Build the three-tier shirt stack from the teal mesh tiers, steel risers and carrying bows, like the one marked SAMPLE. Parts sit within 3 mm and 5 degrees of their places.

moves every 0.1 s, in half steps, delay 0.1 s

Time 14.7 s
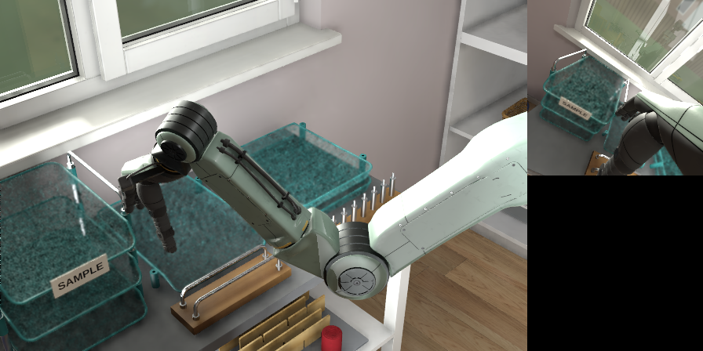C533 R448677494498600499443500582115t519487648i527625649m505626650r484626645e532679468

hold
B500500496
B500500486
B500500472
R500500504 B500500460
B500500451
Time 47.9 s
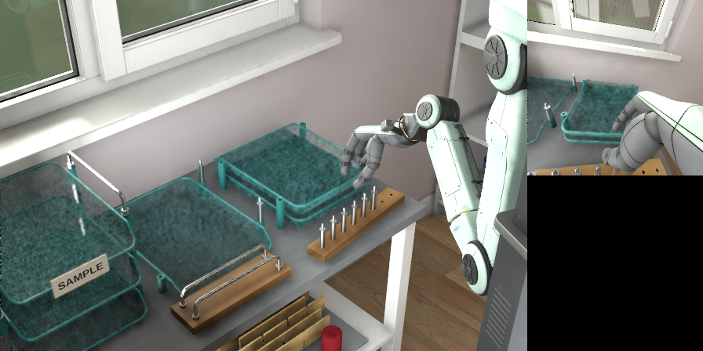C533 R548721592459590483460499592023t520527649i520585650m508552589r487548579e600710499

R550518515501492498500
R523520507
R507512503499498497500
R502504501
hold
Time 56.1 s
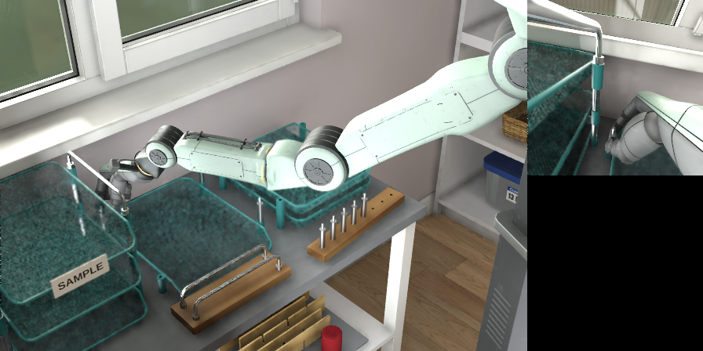C533 R405732573463590476446500584002t520542649i522572650m509554575r486551567e525672532

R500498500t500499500i500501500
R500496500i500501500
R500492500t500495500i499505500m500500501r500500501
R500490500t500491500i499509500m500500502r500498506
R500484500t500488500i498511500m500498508r501497508
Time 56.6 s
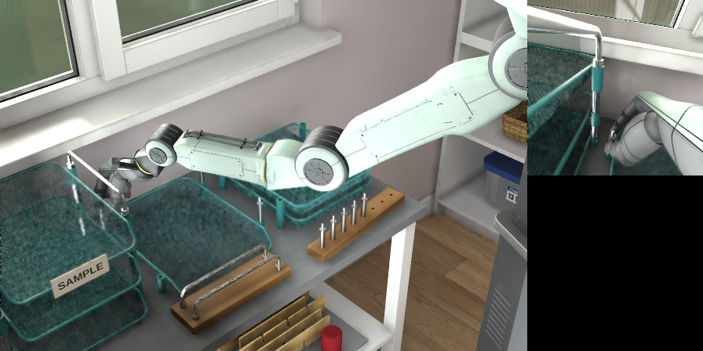C533 R405731573463590476446500584006t520539649i522574650m509554576r486551567e525672532

R504474500m499501508r501497508
R516458502t500495500m499500507r500499506
R533448504500498500500m500500503r500500504
R552456505m500500503
R570474507m500500503
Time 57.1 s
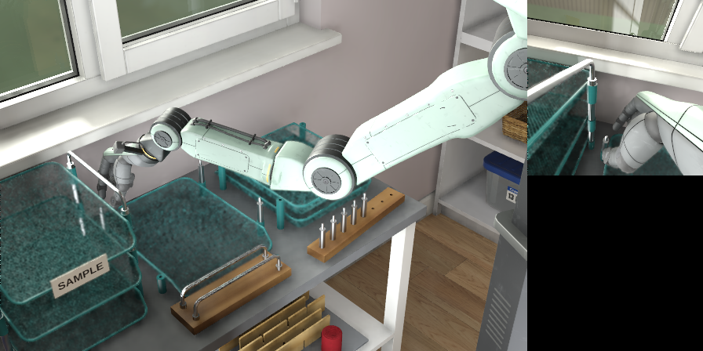C533 R410720574463590476446500584023t519528649i520586650m508553585r486548579e529676532

R580488509r500500501
R592496512498498499500m500500502
R601502511498496499500m500499502
R607504511
R609504512
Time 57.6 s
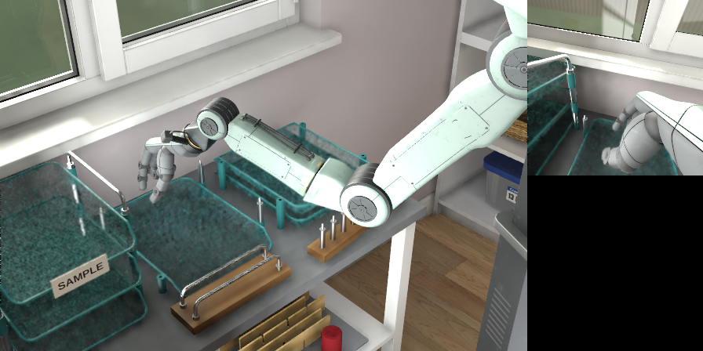C533 R435718576463590476444500583023t519527649i520586650m508553589r487548580e547691530

R609504512500496500500
R607506511
R607506511499498497500
R607506511499498497500
R606504513499496497500
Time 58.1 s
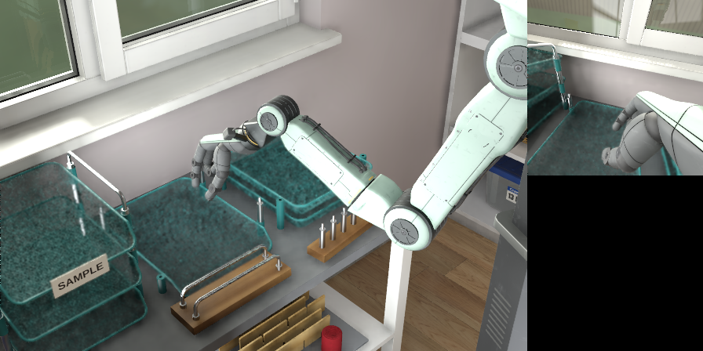C533 R464718579463590476443499582023t519527649i520586650m508552589r487548580e568702525

R608504514
R609504512498498499500
R607506511498498499500
R606506513
R606506513499496497500
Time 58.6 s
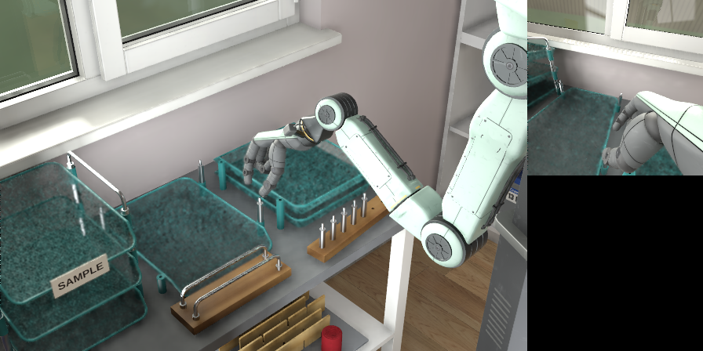C533 R494719582464590474441500581023t519527649i520586650m508552589r487548580e586708518

R607504511
R609504512
R609506512501498498500
R606506513
R606506513498496499500
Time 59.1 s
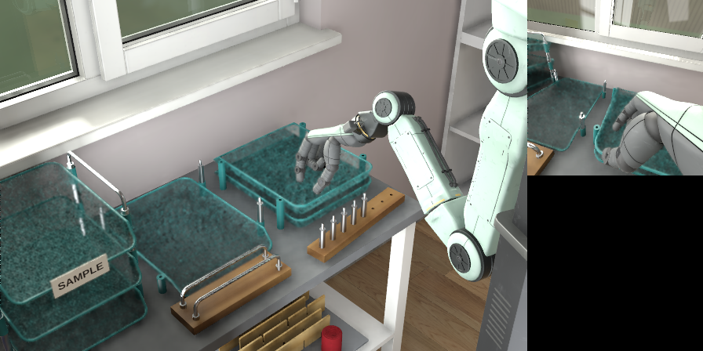C533 R524720585464590474440499580023t519527649i520586650m508552589r487548580e597710509

R606508513
R602510513
R593514510499498497500
R562518506
R533520504
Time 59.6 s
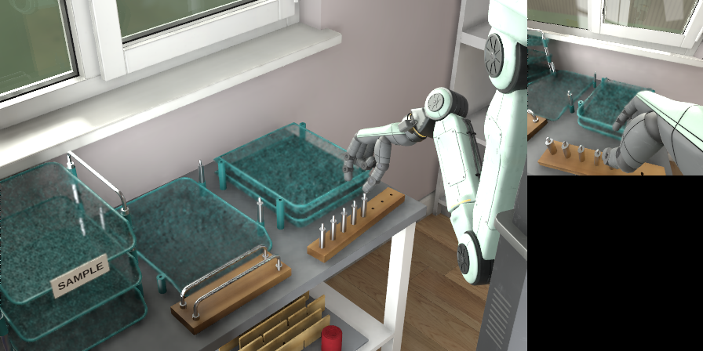C533 R551722588465590473438499579023t519527649i520586650m508552589r487548580e600710505

R514516503
R506508502
hold
hold
hold
R501510498t500502500i500498500
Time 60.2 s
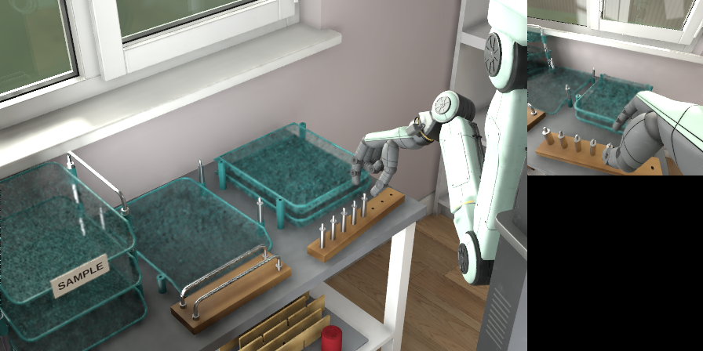C533 R554725588466590472438500578023t519527649i520586650m508552589r487548580e600710504

R501524498t500505500i500494500
R501540498t500505500
R501548498t500505500i501494500
R501540498t500504500i501494500
R500528500t500504500i501494500
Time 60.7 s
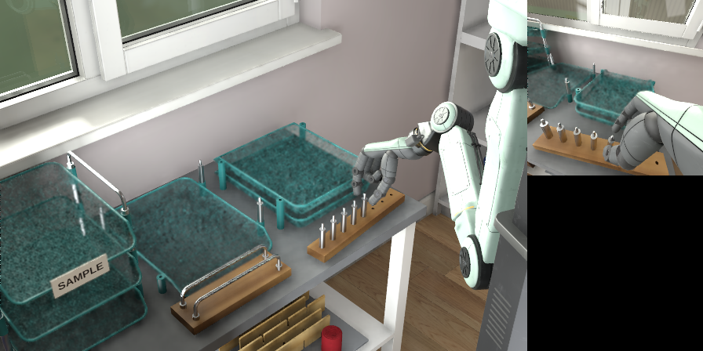C533 R554733588466590472438500578014t520533649i520580650m508552589r487548580e600710501

R500516500t500504500i501494500
Rt500504500i501494500
Rt499504500i500494500
Rt500505500i500494500
Rt500505500
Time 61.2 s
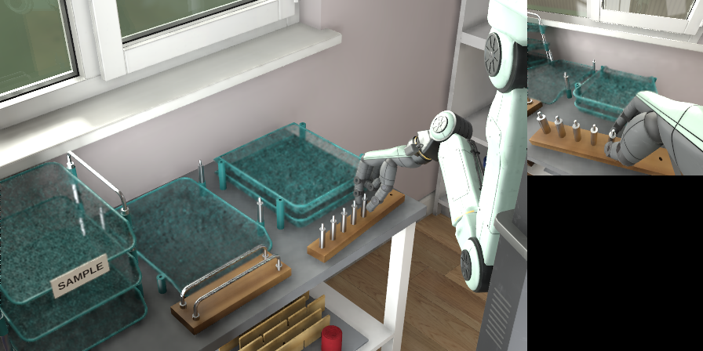C533 R554737588466590472438500578004t520539649i522571651m508552589r487548580e600710500

Rt501503499i501496499
Rt500506498i501492497m500500497r500501497
Rt501510497i502489496m500500496r500500496
Rm500500496
Rt501512497i502489497m500500496r500500497
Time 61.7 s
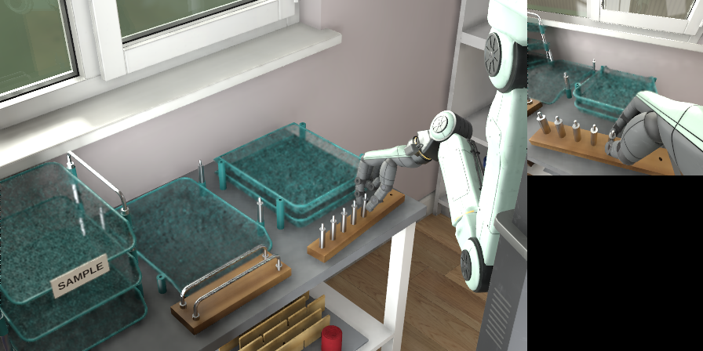C533 R554737588466590472438500578001t519540649i522568650m508552587r487549577e600710500

R500496500m500500496r500500497
R500482500m500500496r500500497
R498462499m500500496r500501497
R489438496t502511497m500500496r500501497
R476422489
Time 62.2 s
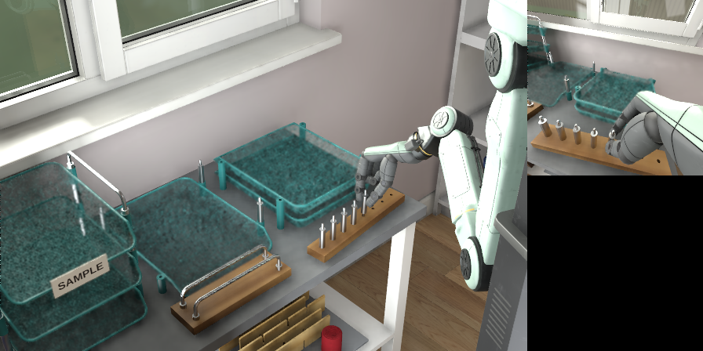C533 R554733588466590473438500579001t519541649i522568651m508552581r487549572e600710501

R447430476498502499500m500501497r500501497
R422452464
R412476456498502499500
R410494455498504499500m500501499r500502499
R411502458
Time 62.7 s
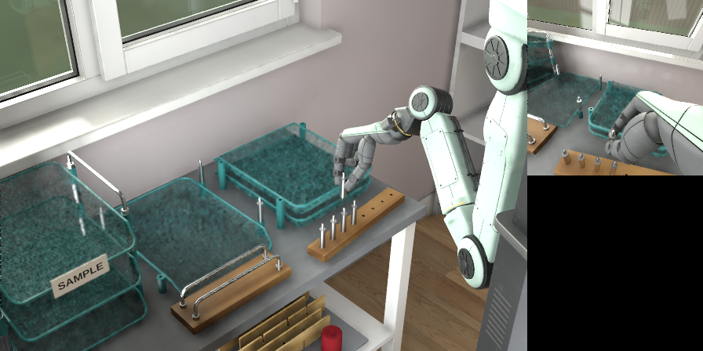C533 R538717580467590472439502579001t519541649i522568651m508554576r486550568e600710503

R411506458499504502500
R410508455499504502500
R408508454499504502500
R406506454
R403506452501504503500
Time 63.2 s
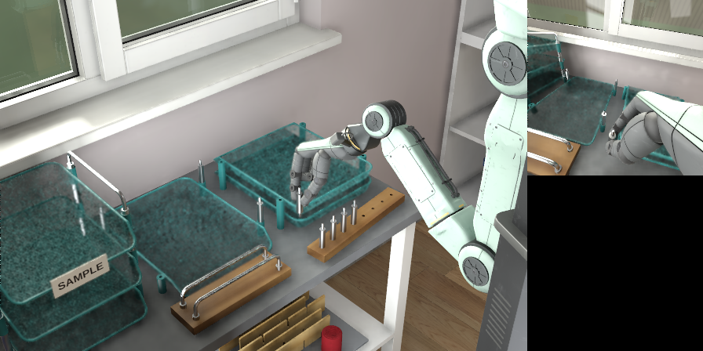C533 R515719569466590473442503581002t519541649i522568651m508554576r486552568e600710503

R403508450501504503500
R403508450501504503500
R402508450501504503500
R402506450501504503500t503511497
R403508450
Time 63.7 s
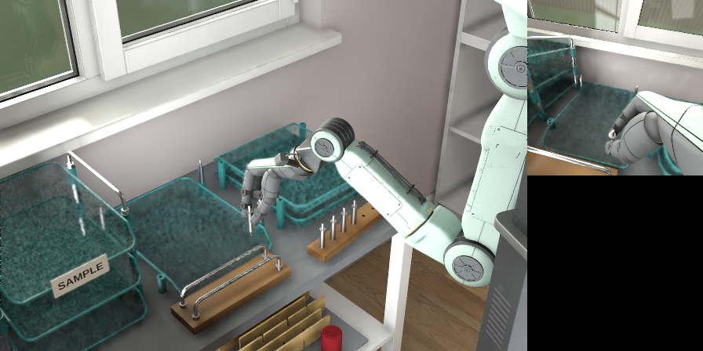C533 R486720554464590475445502584002t519541649i522568651m508554576r486552568e593710507

R403508450501502503500
R403506452502504501500
R403508452502504501500
R403508452499504502500
R408510454499504502500
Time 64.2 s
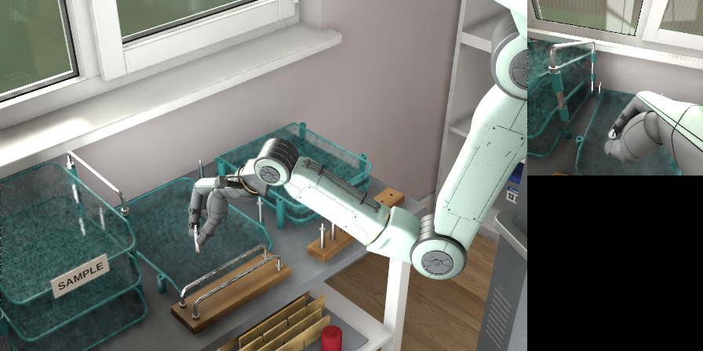C533 R458722540463590477448500585002t519541649i522568651m508554576r486552568e575707510

R428514464
R457518479
R480516490
R493508497
hold
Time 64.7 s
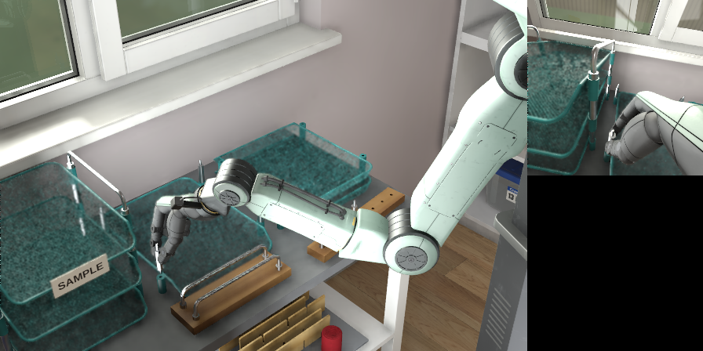C533 R442726532462590478450500586002t520541649i522568651m508554576r486552568e563703509

hold
hold
hold
R499502502
R500506500
R502508501
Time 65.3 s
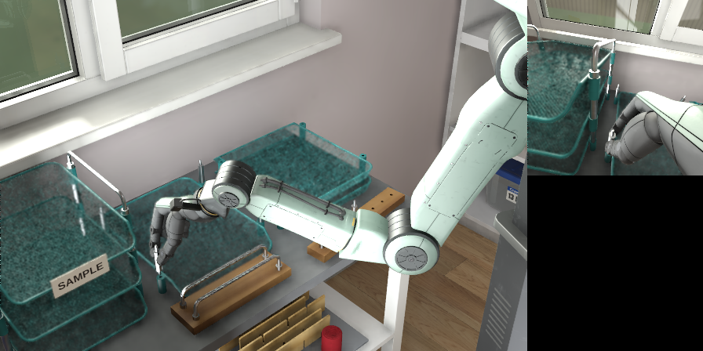C533 R441727532462590478450500586002t520541649i522568651m508554576r486552568e563703509

R502510501
R500510500
R500510500
R500510500
R500510500
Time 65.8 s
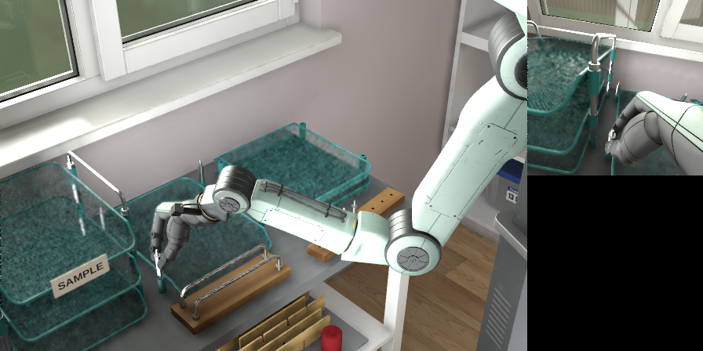C533 R442730532462590478450500586002t520541649i522568651m508554576r486552568e564703509

R500510500
R500510500
R502506501
R502502501500502500500
hold
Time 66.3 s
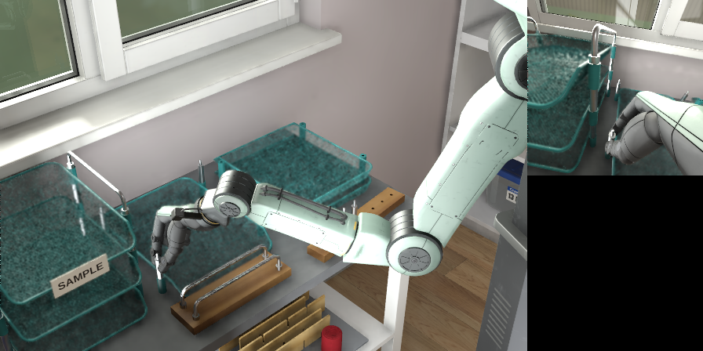C533 R442732532462590478450500586002t520541649i522568651m508554576r486552568e565704509

hold
Rt502508498i501492497
R500502500t501503499i500497499
Rt500499500i500501500
R500500500
R500498500t500499500i500501500
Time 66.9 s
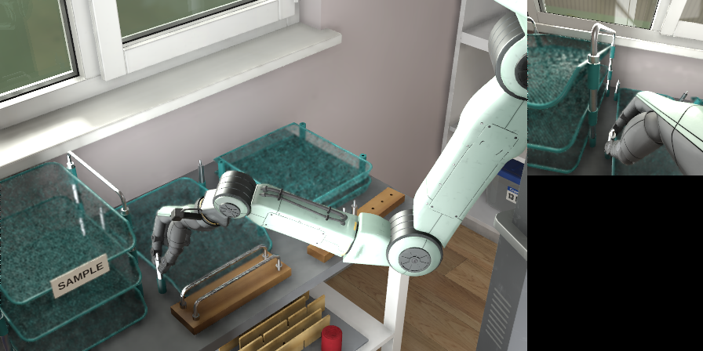C533 R442732532462590478450500587003t520540649i522569651m508554576r486552568e565704508

Rt500499500
R500494500t500497500i500503500
R500490500t500494500i499508500m500498503r500498503
R500488500t500492499i499510499m500499504r500497507
R500486500t500491500i498510499m500499509r500497508
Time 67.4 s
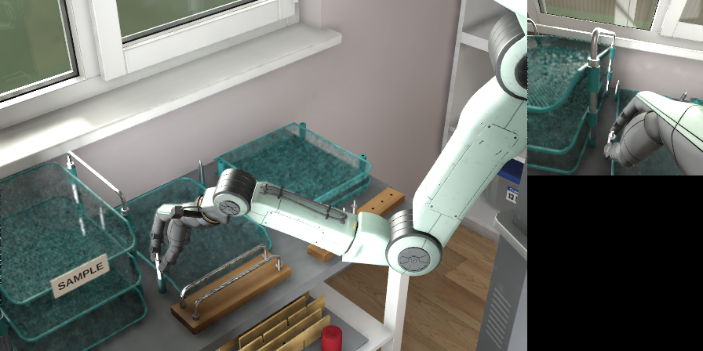C533 R442730532462590478450500587011t520534649i521575651m508553578r487551570e564703509

R500474500t500492500i498508499m500501506r500499507
R500462500t500496500i499505500m500500503r500500505
R503464503t500499500m500500503r500500503
R504476506m500500503
R502490505
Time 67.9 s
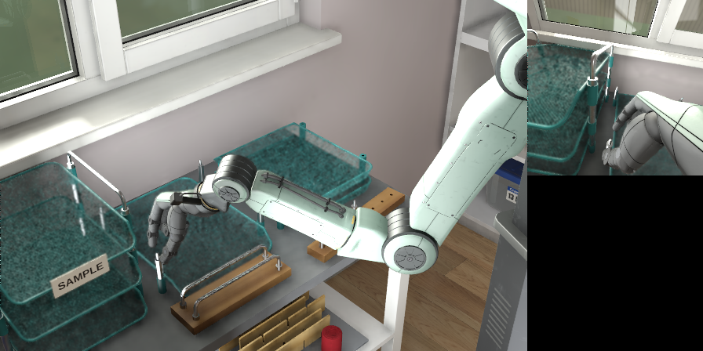C533 R442723533462590478450500587024t519526649i520585650m508553586r487549579e563703509

R501498503m500500503
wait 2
Rt500499500i500502500m500500501
Rt500491502i501512502m499498512r500499506
Rt500477502i502521502m498515539r499502531
Rt500467499i504529500m496549555r498526557
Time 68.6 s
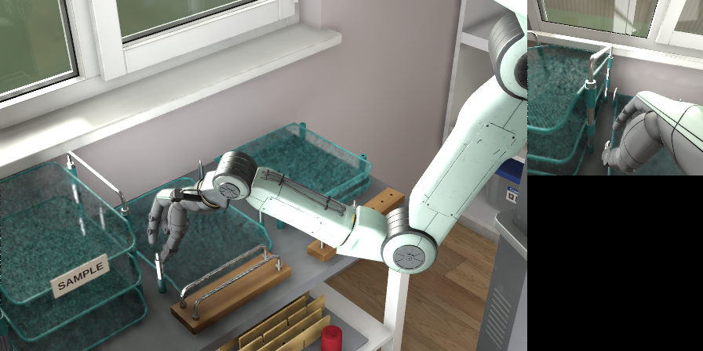C533 R442722533462590478450500587028t519524649i520590651m508552593r487548581e562703509

Rt500472497i506526497m498564544r497566556
Rt500483497i505517497m499549518r499567531
Rm500525501
Rm500514499r500518498
Rr500511499
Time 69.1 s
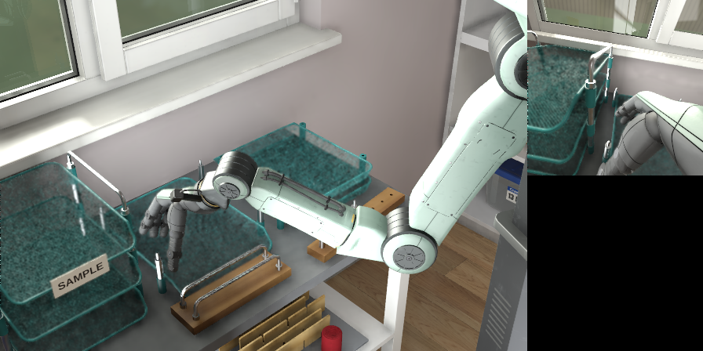C533 R442722533462590478450500587114t519488648i527624649m505617650r484616647e562703509

hold
hold
R502486505501496498500t500506501i500495501m500497500r500498500
R506474513499492497500t500509501i500492501m500494500r500494500
R513474527496482494500t500511500i500490500m500491500r500491500
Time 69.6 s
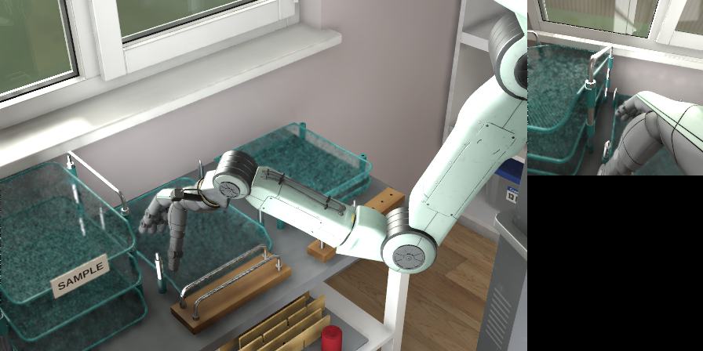C533 R443721533463590478449500586115t519489648i527624649m505625650r484626646e562702509

R520484538495472490500t500511500i500490500m500490500r500490500
R523490545495468490500t500510500i500490500m500489500r500490500
R525498548495466490500t500510500i500490500m500489500r500490500
R525502548498466489500t500511500i500490500m500489500r500490500
R525502548498466489500t500511500i500490500m500490500r500489500
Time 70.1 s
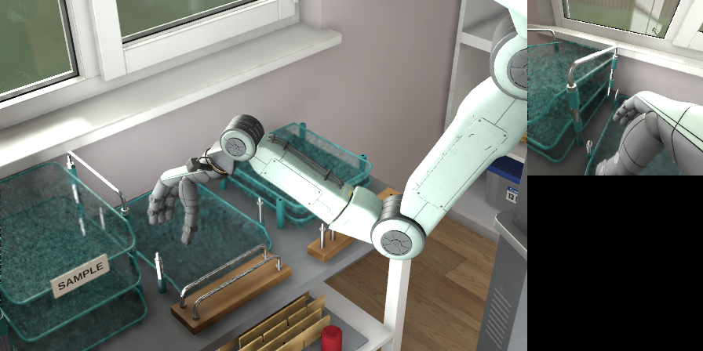C533 R449717543477591466429508570082t520506649i527606650m505609650r484610646e560701518

R525504548499466487500t500511500i500489500m500490500r500489500
R523504547499466487500t500510500i500489500m500489500r499489500
R521506545499466487500t500509500i500489500m500489500r499490500
R521508545499466485500t500508500i500489500m500489500r500490500
R522510543501466485500t500509500i500495500m500490500r500489500
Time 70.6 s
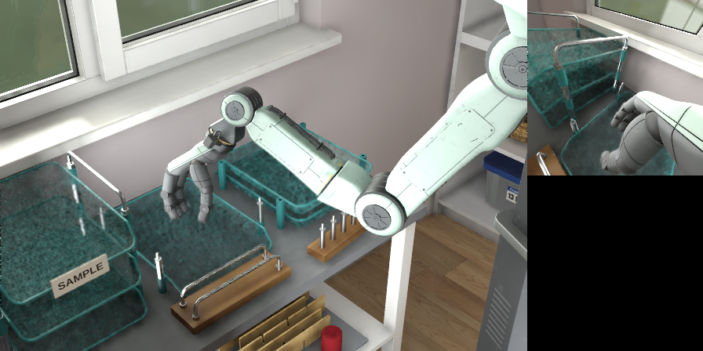C533 R456718556501592461412519543048t519523649i527589650m505591650r483593646e554695530

R522512543501466485500t500507500i500495500m500495500r500494500
R522512543503466486500t500502500i500496500m500495500r500494500
R521512540504466484500t500499500i500499500m500499500
R521514540504468484500t500503499i500498499m500498499
R521512540506468485500t500501500i500499500m500499500
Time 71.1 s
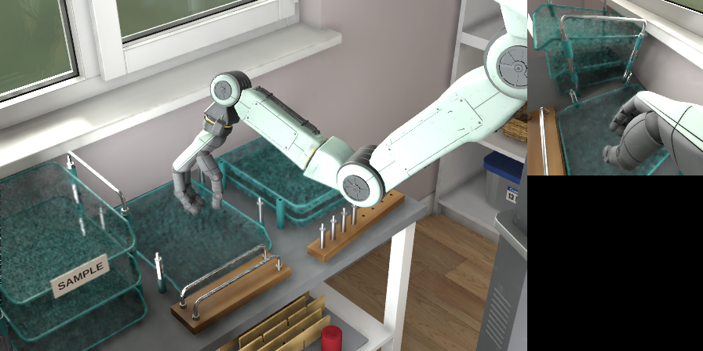C533 R464722568526591467406532513031t519530649i527580650m505581650r484581646e546686541

R524512539508466486500m500500501
R522510538507466488500t500503499i500498500m500499500
R522506538507466488500t500501500i501500500m500499500
R522504536509466488500
R524502537509466488500i500501500
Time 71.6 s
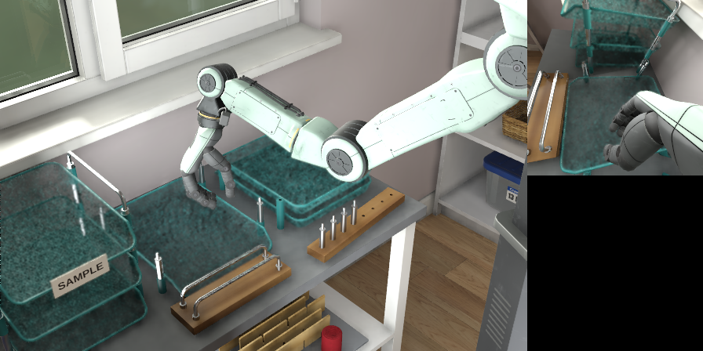C533 R471725580547587484412544485027t520533648i527579650m505580650r484580646e539676548

R524500537509466488500
R522498536511466489500
R525496535510466491500
R525492535510466491500
R525492535512466492500
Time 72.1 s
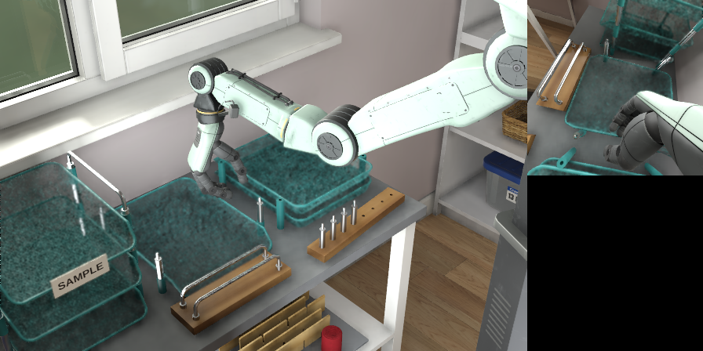C533 R478725591557582508426555461028t519533648i527579650m505580650r484580646e535670552

R525494535512466492500
R527494536511466494500
R525496535511466494500
R523502530510470495500
R516510521508480497500
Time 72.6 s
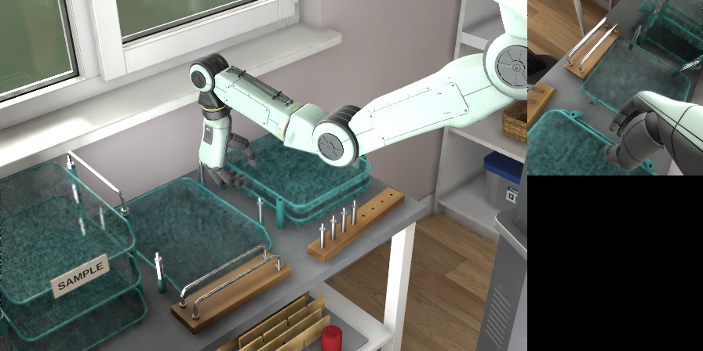C533 R485723602555576535445564446028t519533648i527579650m505580650r484580646e536671551

R510516512505488498500
R505512504
R502504501
R500500500
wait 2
R500510500t500503500i500497500m500497500r500496500
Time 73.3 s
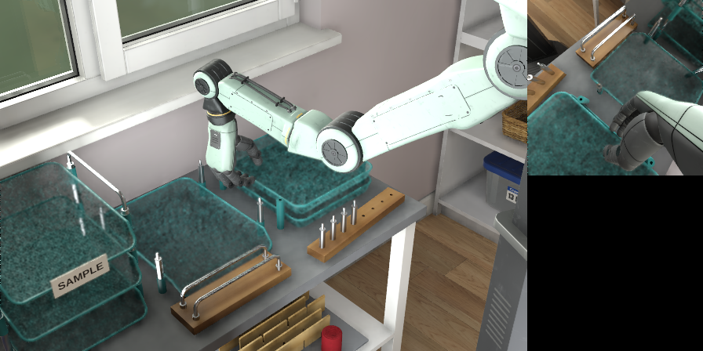C533 R488725606552573544452568444028t519533648i527580650m505580650r484580646e537674550

R501524498t500504500i500496500m500495500r500494500
R501540498t500504500i500496500m500495500r500494500
R501548498500498500500t500504500i500496500m500495500r500494500
R500540500t500504500i500496500m500495500r500494500
R498528499500500500500t500504500i500496500m500495500r500494500
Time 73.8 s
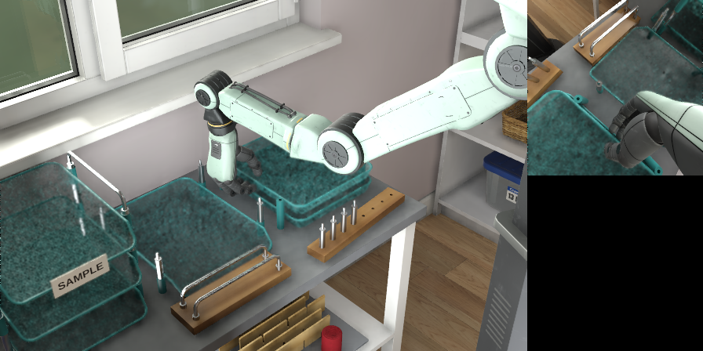C533 R488733606552573544453568443018t520537648i527575650m505574650r484573646e538675550

R498514499t500504500i500496500m500495500r500494499
Rt500499500i500496500m500495500r500494499
Ri500496501m500495500
Ri500496501m500495500
Ri500495500m500496500
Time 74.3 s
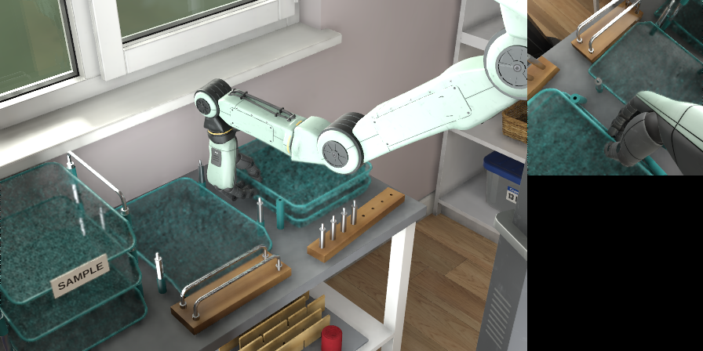C533 R488737606552573544453568443010t520537649i527567650m505566650r484563645e538674550

Rt500505499i500499499m500500499r500497500
Rt500510498i500497498m500500499
Rt501516495i500494497m500498498
Rt501518494i500492496m501496498
Rt501515495i500491496
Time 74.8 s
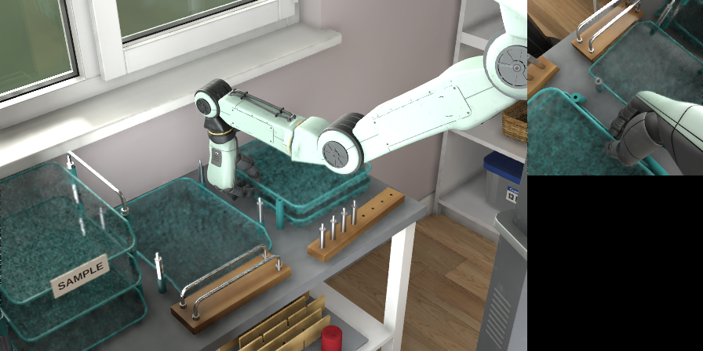C533 R488737606552573544453568443003t520541648i527564649m505563649r484560645e538674550

Rt501514496i499490496m501495498
Rm500495498
R502500501
R502490501e499490497
R500474500e499472497
